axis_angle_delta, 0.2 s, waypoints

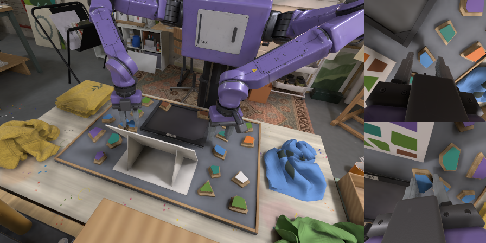R 531 -197 87, 11 6 -99, 46 -89 0, 32. L 459 120 87, -6 -3 -100, -47 88 0, 49. Base. Camera 930 149 552, -70 -25 -67, -37 93 4

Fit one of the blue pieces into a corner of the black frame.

right position: -3.0 7.4 0.0; rotation: 0.03 0.02 1.00 14.1; gripper: 3.0
left position: 6.5 2.6 0.0; rotation: -0.02 0.05 1.00 1.3
base: 0.0 0.0 0.0
